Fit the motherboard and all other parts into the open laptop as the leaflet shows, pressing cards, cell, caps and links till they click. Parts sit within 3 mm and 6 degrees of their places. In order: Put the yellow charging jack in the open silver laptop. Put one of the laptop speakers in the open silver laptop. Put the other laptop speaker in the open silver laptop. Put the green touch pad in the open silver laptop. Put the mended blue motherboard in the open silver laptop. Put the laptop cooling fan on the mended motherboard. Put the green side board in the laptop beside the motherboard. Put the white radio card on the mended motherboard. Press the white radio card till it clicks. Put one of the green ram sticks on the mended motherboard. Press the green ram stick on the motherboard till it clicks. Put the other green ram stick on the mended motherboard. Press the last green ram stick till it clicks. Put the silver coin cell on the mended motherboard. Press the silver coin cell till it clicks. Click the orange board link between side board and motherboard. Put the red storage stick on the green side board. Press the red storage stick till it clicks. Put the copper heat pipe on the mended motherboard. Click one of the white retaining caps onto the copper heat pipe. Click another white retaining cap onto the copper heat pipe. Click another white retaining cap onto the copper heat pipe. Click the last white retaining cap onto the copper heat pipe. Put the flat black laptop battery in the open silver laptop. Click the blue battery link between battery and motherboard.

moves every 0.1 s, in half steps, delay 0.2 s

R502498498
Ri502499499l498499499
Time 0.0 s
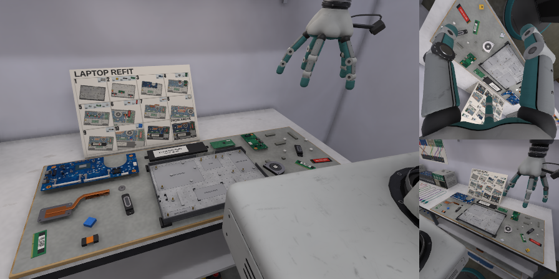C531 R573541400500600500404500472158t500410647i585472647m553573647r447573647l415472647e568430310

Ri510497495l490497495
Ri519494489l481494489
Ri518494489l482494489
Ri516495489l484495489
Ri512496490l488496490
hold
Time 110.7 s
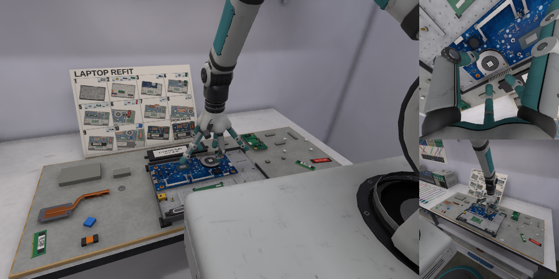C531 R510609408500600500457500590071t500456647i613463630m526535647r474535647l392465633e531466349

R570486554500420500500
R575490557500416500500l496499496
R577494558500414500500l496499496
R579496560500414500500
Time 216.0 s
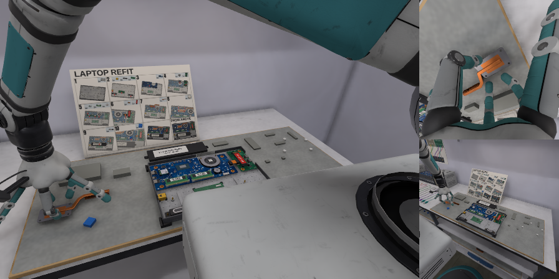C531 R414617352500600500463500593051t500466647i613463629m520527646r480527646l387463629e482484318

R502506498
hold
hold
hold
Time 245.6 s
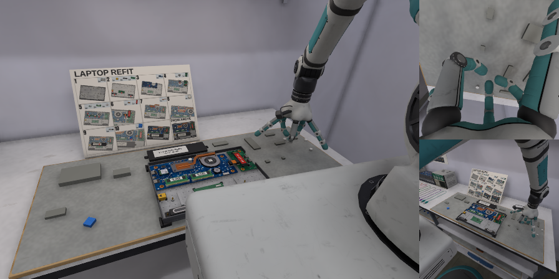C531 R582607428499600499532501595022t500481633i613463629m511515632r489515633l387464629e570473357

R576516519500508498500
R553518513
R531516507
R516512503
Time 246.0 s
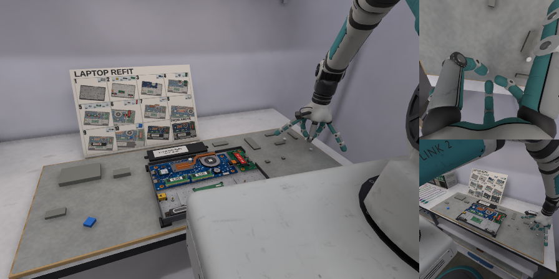C531 R601611434500600499540501592022t500481633i613463629m511515632r489515633l387464629e579482359

R506506501
R500502498
hold
hold
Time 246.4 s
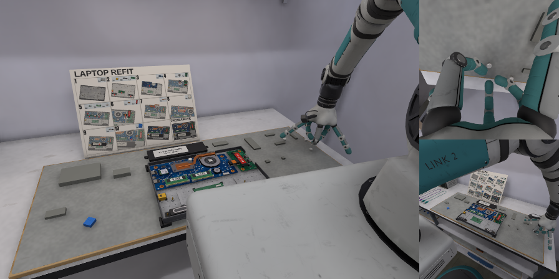C531 R606614435500600500540500591022t500481633i613463629m511515632r489515633l387464629e582486360

hold
hold
hold
R496498497
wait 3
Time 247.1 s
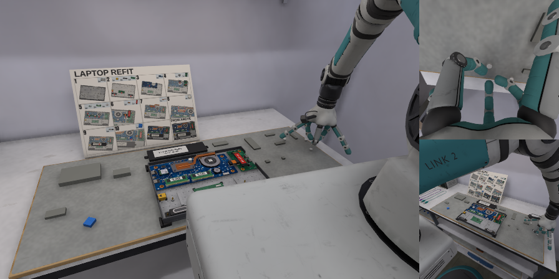C531 R606614435500600500540500591022t500481633i613463629m511515632r489515633l387464629e582486360

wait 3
R498510498
R498522498
R500528498502500502500
R500524498
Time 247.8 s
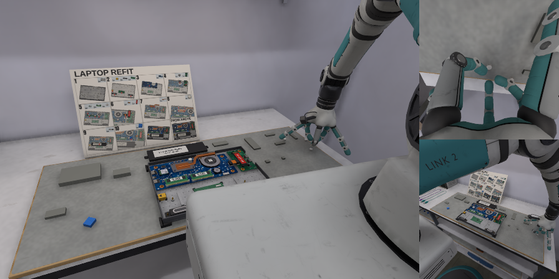C531 R606616435500600500540500591022t500481633i613463629m511515632r489515633l387464629e582487360

R500520498
R498516500
R498512498
R498506498
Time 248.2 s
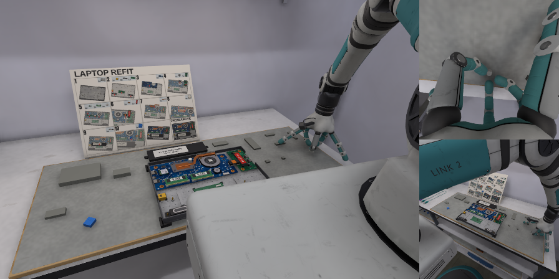C531 R606621435499600500540500591022t500481633i613463629m511515632r489515633l387464629e582491361

R500500498
hold
hold
hold
hold
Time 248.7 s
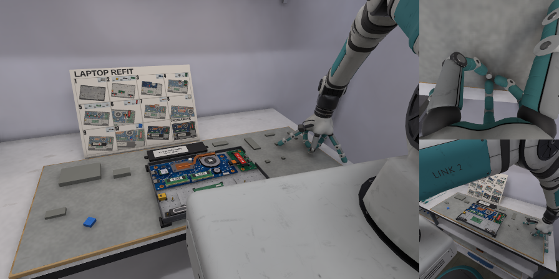C531 R606623435499600500540500591022t500481633i613463629m511515632r489515633l387464629e583492362

Rt500504500m498497500r502497500
Rt500505500m498496500r503496500
Rt500505500m498496500r503496500
Rt500505500m497496500r503496500
Rt500505500m497496500r503496500
Rt500505500m497496500r503496500
Rt500500499m497496500r501499499
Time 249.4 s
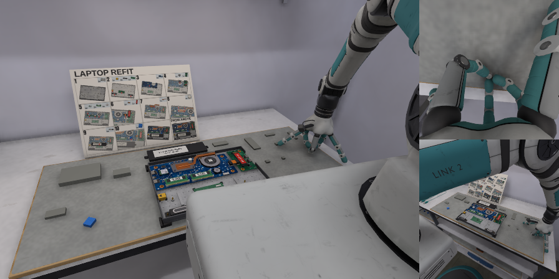C531 R606623435499600500540500591012t500487633i613463629m509512633r491511633l387464629e583492362

Rt500502499i499500501m499499499r502498498l501500501
Rt500503497i496501503m499499497r502498497l504501504
Rt500503498i495502505l506502505
Ri495502505m499499498l506502505
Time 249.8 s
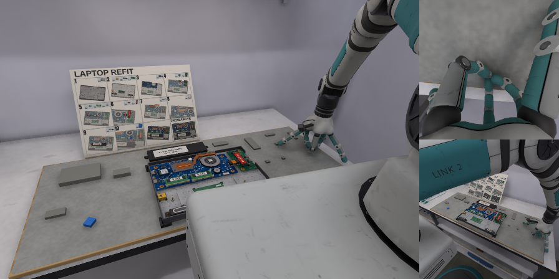C531 R606622435499600500540500591007t500489633i613463629m507509633r492510633l387464629e583492362

Rt500502499i494502505
Ri497501502l505502504
hold
Ri498500501l504501503
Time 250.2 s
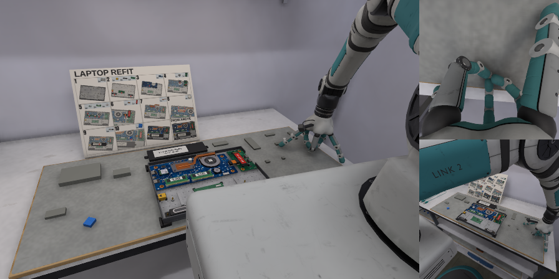C531 R606622435499600500540500591007t500490632i606466635m507509632r493510633l393466634e583492362

R500494498i496501503
R500490498
R500484498
R498480498
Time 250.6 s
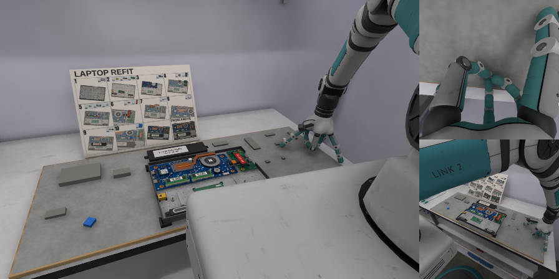C531 R606622435499600500540500591007t500490632i603466637m507509632r493510633l397467637e583492362

R498476498
R498476498
R500476500
R500482498
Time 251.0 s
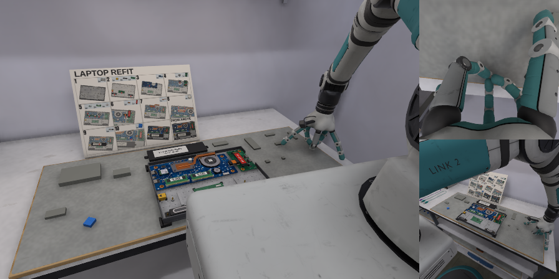C531 R606618435499600500540500591007t500490633i601467638m507509632r493510633l398467638e582489361

R500490498
R498494498
hold
hold
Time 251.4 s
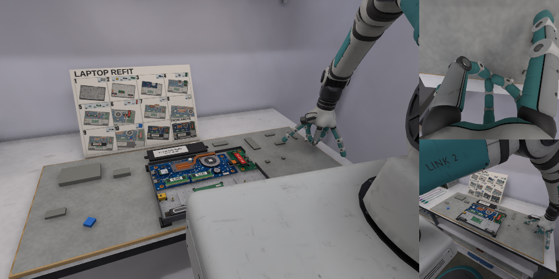C531 R606615435499600500540500591007t500490633i601467638m507509632r493510633l398467638e582487360

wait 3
R485486493500496498500
R466478488500492498500
R438474481500486500500
R415478473500482500500
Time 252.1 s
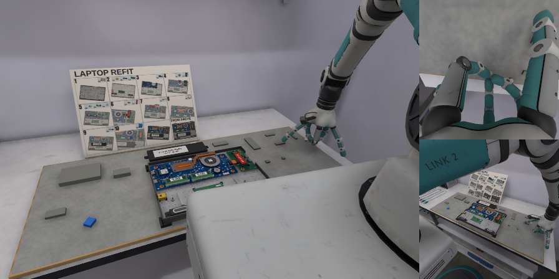C531 R605615435500600500539500592007t500490633i601467638m507509632r493510633l398467638e581485360

R399482471500480500500
R396486468498478500500
R394490468498478500500
R394492468500478502500
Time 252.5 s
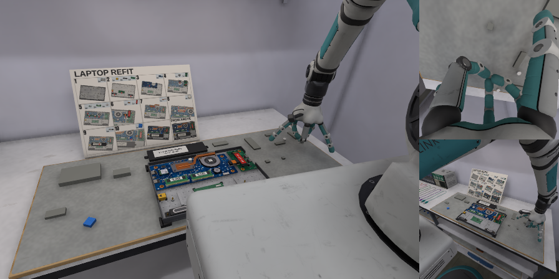C531 R588610430500600501528499596007t500490633i601467638m507509632r493510633l398467638e573476358

R394494468500478502500
R396494468500478500500
R396496468500480500500
R396496468500480502500t500501499l501500501
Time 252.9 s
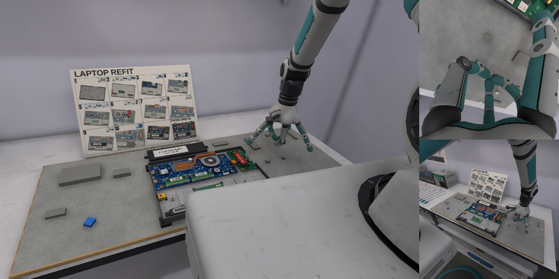C531 R565609424500600500512500599007t500490633i601467638m507509632r493510633l398467638e561469356

R396498468500478502500
R396498468500478500500
R396498468500480500500
R396500468500482502500l499500499
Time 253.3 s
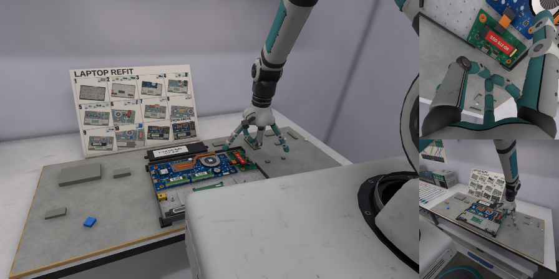C531 R543608417500600500496500600007t500490632i601467638m507509632r493510633l398467638e549466354

R396502468500482502500
R396502468500480500500l499500499
R396502468500480500500l501500500
R398504468498482502500
